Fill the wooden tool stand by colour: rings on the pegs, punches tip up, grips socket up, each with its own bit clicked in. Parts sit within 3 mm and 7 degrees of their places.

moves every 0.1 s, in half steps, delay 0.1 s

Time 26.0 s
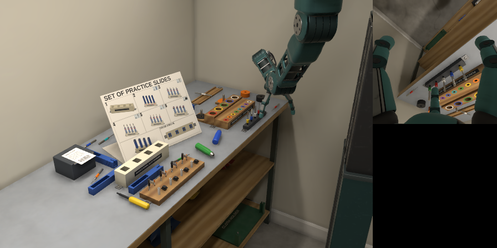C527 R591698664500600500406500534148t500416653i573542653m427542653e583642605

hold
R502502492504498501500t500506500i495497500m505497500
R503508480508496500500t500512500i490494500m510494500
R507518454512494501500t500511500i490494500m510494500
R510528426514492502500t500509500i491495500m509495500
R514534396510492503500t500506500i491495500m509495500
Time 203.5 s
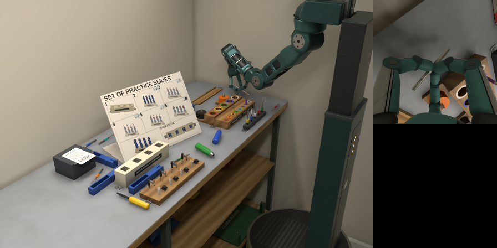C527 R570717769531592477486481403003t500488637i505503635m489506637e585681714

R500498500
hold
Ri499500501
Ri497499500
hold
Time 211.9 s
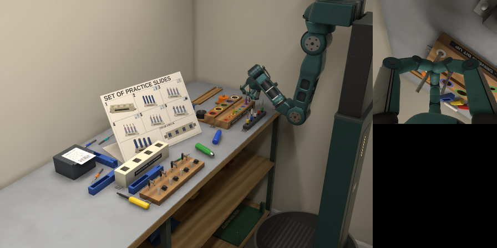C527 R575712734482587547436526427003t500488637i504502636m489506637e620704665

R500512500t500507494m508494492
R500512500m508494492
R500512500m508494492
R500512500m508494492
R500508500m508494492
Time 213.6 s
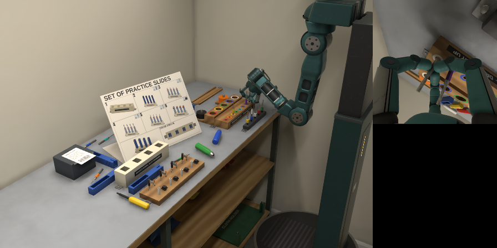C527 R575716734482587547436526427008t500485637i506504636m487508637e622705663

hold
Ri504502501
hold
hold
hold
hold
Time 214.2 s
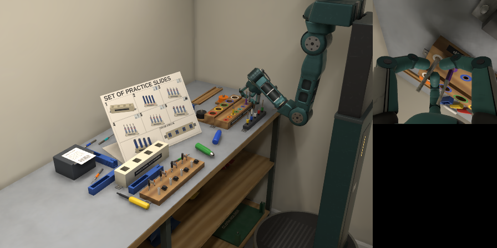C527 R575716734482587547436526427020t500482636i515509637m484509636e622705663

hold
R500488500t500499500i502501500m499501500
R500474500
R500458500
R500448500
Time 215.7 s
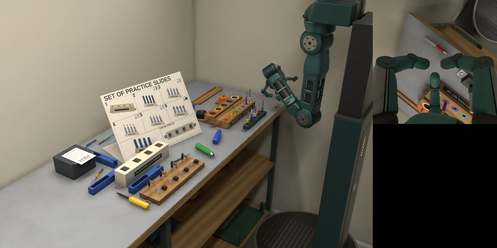C527 R609714731513592536447537424023t500481636i517510637m483510637e629705658

R498528522496496486500
hold
hold
R501498498500500500500
hold
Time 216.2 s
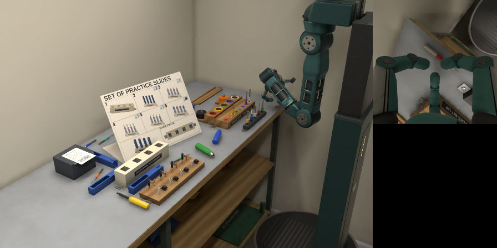C527 R609719734520592534453539421023t500481636i517510637m483510637e629705658

hold
hold
hold
R500502500500502500500
R499506502500506500500
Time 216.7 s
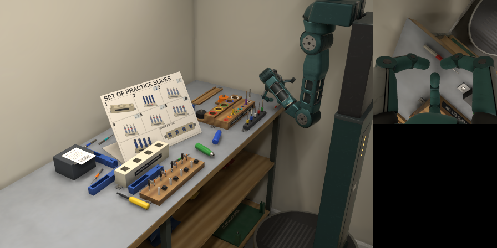C527 R609719734520592533453539421023t500481636i517510637m483510637e629705658

R499510502500506500500
R499512502500504500500
R500512500
R500512500
R501512498
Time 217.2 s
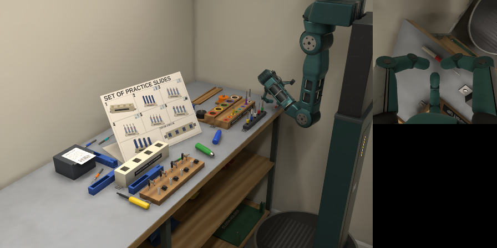C527 R609722734522592533450539423023t500481636i517510637m483510637e628705659

R500512500
R500512500
R500512500
R500514500
R500512500
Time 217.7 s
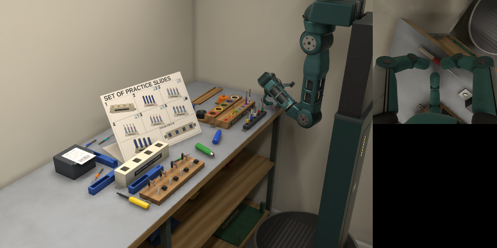C527 R609725734522592533450539423023t500481636i517510637m483510637e629705658

R500512500
R500512500
R500512500
R500512500
R500512500
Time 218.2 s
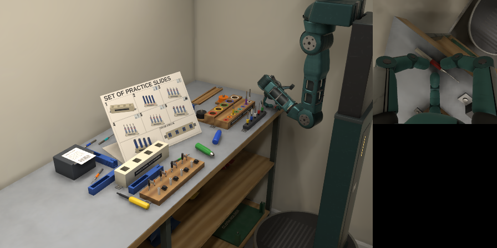C527 R609728734522592533450539423023t500481636i517510637m483510637e630705657

R500512500
R500510500
R500500500
hold
hold
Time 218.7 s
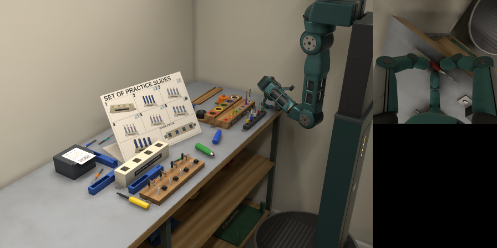C527 R609729734521592533450539423022t500481636i517510636m483510636e631705656

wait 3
Rt500503500i498499500m502499500
Rt500505500i496498500m504498500
Rt500505500
Rt500504500i496498500m504498500
Rt500504500i496498500m504498500
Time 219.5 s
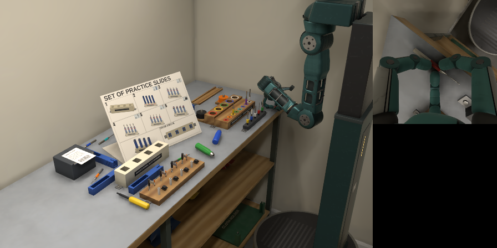C527 R609729734522592533450539423015t500485636i514508636m486508636e631705656

Rt500504500i496498500m504498500
Rt500504500i496498500m504498500
R500500500t500504500i500500499m499500500
Rt500504500m500500499
Rt500504500
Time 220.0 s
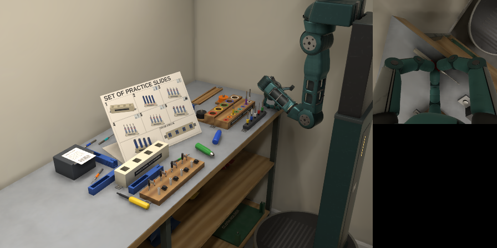C527 R609729734522592533450539423007t500491636i511506638m489506637e631705656

Rt500499500i498499499m502499499
Rt500500499i495497497m505497497
Rt500502498i492496495m507496495
Rt500503498i492495495m508495495
hold
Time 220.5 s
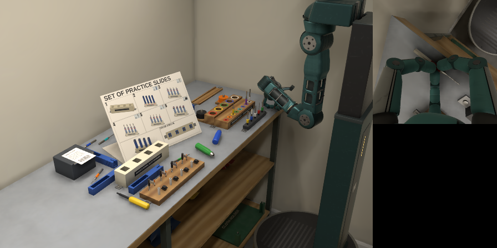C527 R609729734522592533450539423005t500494634i511507637m489506637e631705656

hold
Rm507496494
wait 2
R501492498
R501482498499502502500
R500468500
R500456500i493496494
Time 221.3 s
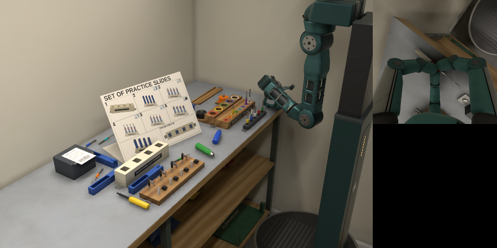C527 R609728734521592533450539423003t500495633i511506637m489506637e630705657

R500444500
R500442500
R500460500
hold
hold
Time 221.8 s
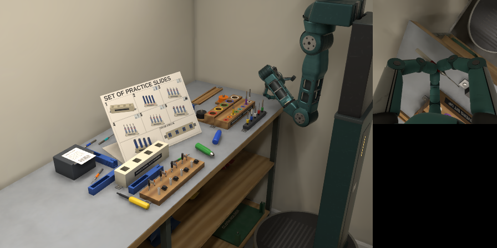C527 R609716734521592532449539423003t500495633i511506637m489506637e626705661

hold
Rt500492507i495497497m504497497
Rt500501503
Rt500503502
Rt500503502
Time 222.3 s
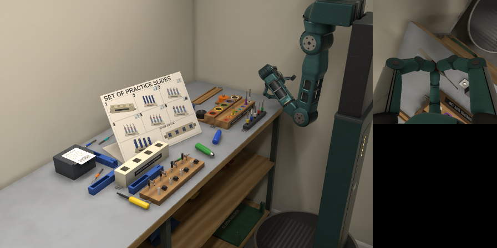C527 R610715734521592532449539423006t500491638i511506637m489506637e626705661

Rt500503502
Rt500503502i497498497m503498497
Rt500502502
hold
hold
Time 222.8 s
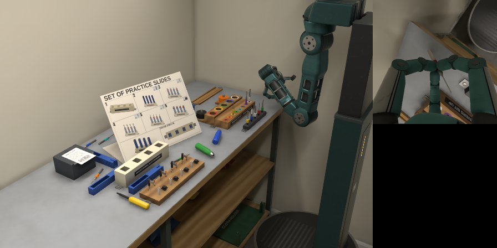C527 R610715734521592532449539423003t500496641i511506637m489506637e626705661

R500482500t500506493i496498497
R500468500t500509491i493496495m507496495
R500474500t500510490i490494492m510494492
Rt500509492
Rt500509493i489494492
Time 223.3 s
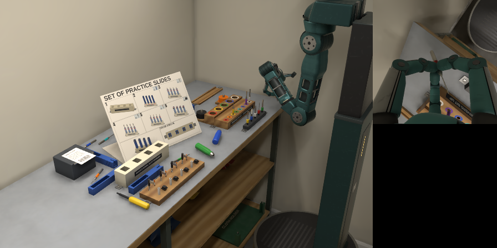C527 R610711734521592532449539423003t500497638i511507637m489507637e624705663

hold
R496496501501500502500
R478480506503500513500
R453462512505500526500
R427444517503498540500t500508494i489494492
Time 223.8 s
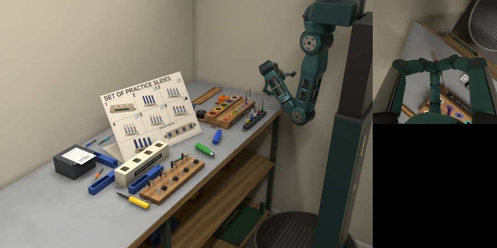C527 R608710735518593533448537423003t500497638i511507637m489507637e623705664

R406436516501494548500
R398430517501488548500
R398430515500484544500
R400428518503478540500
R400428516506472537500
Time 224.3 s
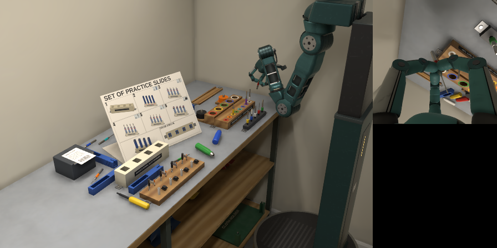C527 R584694739480592535443518420003t500497639i511507637m489507637e609700680

R399440499503464534500
R402458479498458531500
R433494465492464521500t500507495i488495491m511495492
R469524462489476509500i488495491m511495492
R493528473491488502500i488495491m511495492
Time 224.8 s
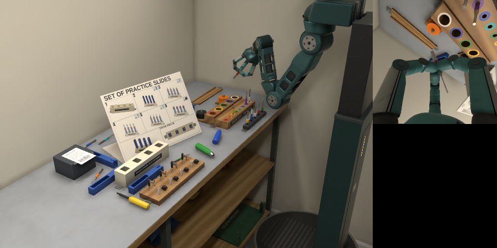C527 R560681738449582526463506407003t500497639i511507637m489507637e601696688

R499512487496496501500i488495491m511495492
Ri488495491m511495491
Ri488495491m512495491
Ri488495491m512495491
Rt500507496i488495491m512495492 B500500503
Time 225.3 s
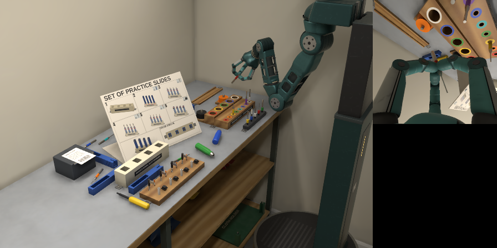C527 R558685733445582517470500405003t500497639i511507637m489507637e603697686

Ri488495491m512495492 B500500509
Rt500506496i488495491m512495491 B500500517
Ri488495491m512495491 B500500525
Ri488495491m512495491 B500500532
Ri488495491m512495491 B500500539
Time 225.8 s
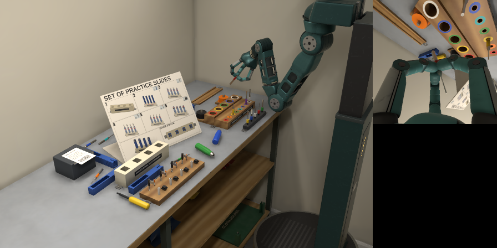C527 R555685730445582515474500403002t500498639i511507637m489507637e602697684

Ri487495491m512495491 B500500545
R499500498i487495491m512496491 B500500550
Ri487495491m512496491 B500500556
Ri487495490m512496490 B500500562
Ri487495490m512496490 B500500567
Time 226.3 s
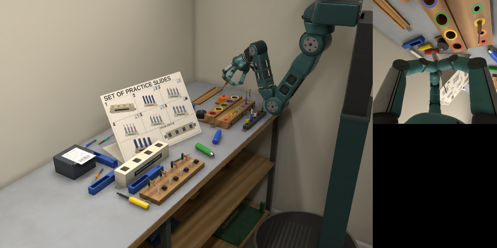C527 R542685714443582506490500400002t500498639i511507637m489507637e597697676

Ri487495490m513496490 B500500571
Ri487495490m513496490 B500500575
Ri487495490m513496490 B500500579
Ri487495490m513496490 B500500583
Ri487496490m513496490 B500500585
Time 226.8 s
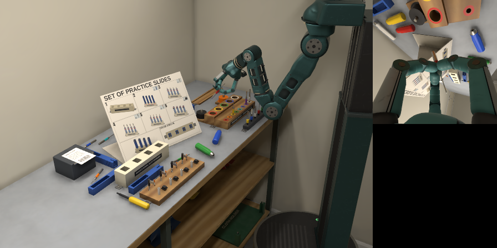C527 R530685689443582493513500401002t500498639i511507637m489507637e591697663

Ri487496490m513496490 B500500587
Ri487496490m513496490 B500500589
Rt500505496i487496490m513496490 B500500590
R501500498i487496490m513496490 B500500590
Ri487496489m513496490 B500500590
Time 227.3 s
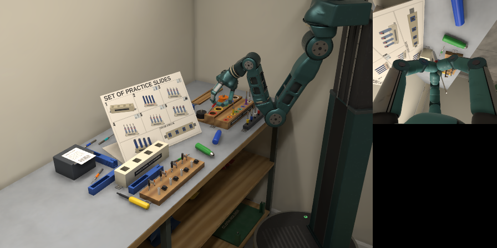C527 R523685648449582474546500411002t500498639i511507637m489507637e589697646

Ri487496490m513496490 B500500589
Ri487496490m513496490 B500500588
Ri487496490m513496490 B500500586
Ri487496490m513496490 B500500583
Rt500505497i487496490m513496490 B500500580
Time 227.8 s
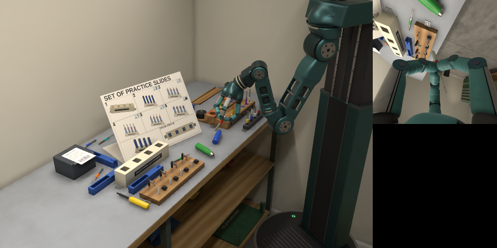C527 R529685611459582460571500430002t500497639i511507637m489507637e592697629

Ri487496490m513496490 B500500576
R499498502i486496490m513496490 B500500572
Ri486496490m513496490 B500500567
Ri486496490m513496490 B500500563
Ri486496490m513496490 B500500557
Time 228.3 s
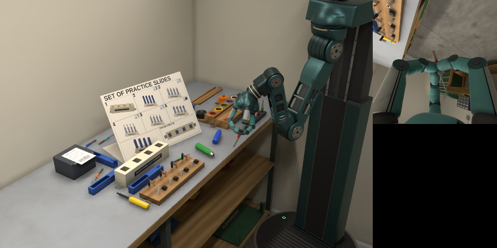C527 R543685582472582450587500451002t500497639i511507637m489507637e599697616

Ri486496490m513496490 B500500551
Ri486496490m513496490 B500500545
Ri486496490m513496490 B500500539
R499500502i486496490m513496490 B500500532
Ri486496490m513496490 B500500524
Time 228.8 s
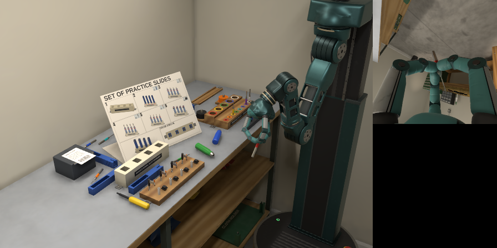C527 R555685566480582446594500466002t500497639i511507637m489507637e605697609

Ri486496490m513496490 B500500517
R498500501i486496490m513496490 B500500511
Ri486496490m513496490
Ri486496490m513496490
Ri486496490m513496490
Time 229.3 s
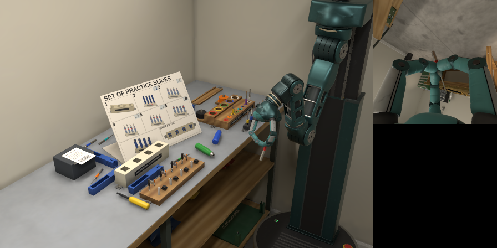C527 R561685560484582445596500473002t500497639i511507637m489507637e607697607

Ri486496490m513496490
Ri486496490m513496490
Ri486496490m513496490
Ri486496490m513496490
Ri486496490m513496490
Ri486496490m513496490
Ri486496490m513496490
Ri486496490m513496490
Ri486496490m513496490 B503500500
Ri486496490m513496490 B509500500
Ri486496490m513496490 B519500499
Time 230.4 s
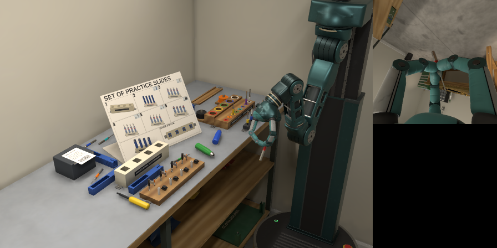C527 R561684560484582445596500473002t500497639i511507637m489507637e607697607

Ri486496490m513496490 B528500498
Ri486496490m513496490 B537500498
Ri486496490m513496490 B544500498
Ri486496490m513496490 B552500497
Ri486496490m513496490 B558500496
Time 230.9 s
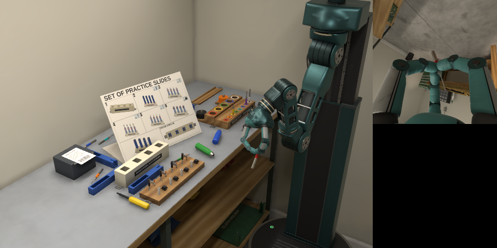C527 R551685546484582445596500472002t500497639i511507637m489507637e599697594

Ri486496490m513496490 B564500496
Ri486496490m513496490 B568500496
Ri486496490m513496490 B571500496
Ri486496490m513496490 B573500496
Ri486496490m513496490 B574500496
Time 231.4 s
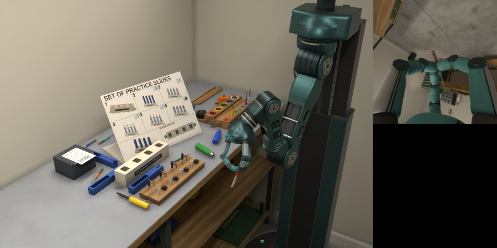C527 R530685519483582445596500471002t500497639i511507637m489507637e580697567

Ri486496490m513496490 B574499496
Ri486496490m513496490 B573499496
Ri486496490m513496490 B571500497
Ri486496490m513496490 B567500498
Ri486496490m513496490 B562500497
